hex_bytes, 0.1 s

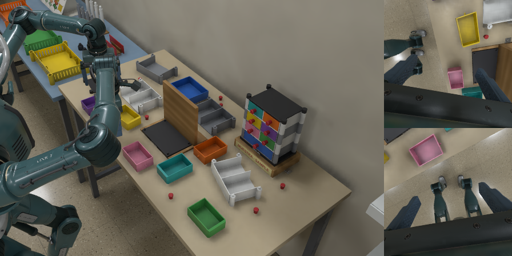R -240 810 950, 0 100 0, 40 0 -92, 110. L -322 825 1208, 0 100 1, 97 0 23, 110. Base. Camera 1088, 1 66 75, 100 -2 0

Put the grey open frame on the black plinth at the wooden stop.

80080080080080080000080080080080080080000088C82D81B
